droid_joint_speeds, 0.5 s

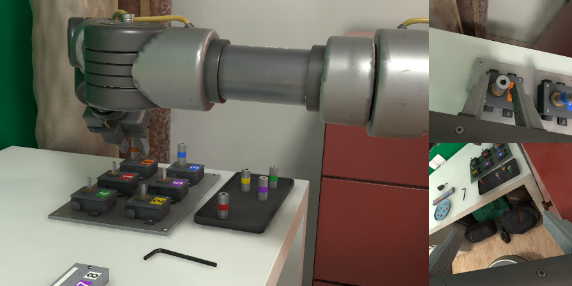R joints 97 18 -59 105 -65 17 -59, 452 78 1020, -8 81 -59, 93 -16 -34, 110. L joints 78 90 -78 69 -51 19 -112, 490 749 785, 67 -10 -74, -14 -99 0, 32. Torso joints 513. Camera -583 427 1098, 95 15 -26, 16 -99 3

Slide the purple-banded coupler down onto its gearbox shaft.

[0.00, 0.00, 0.00, 0.00, 0.00, 0.00, 0.00, 0.00, 0.03, 0.00, 0.04, -0.01, -0.07, -0.02, -0.02, 0.71, 0.000]
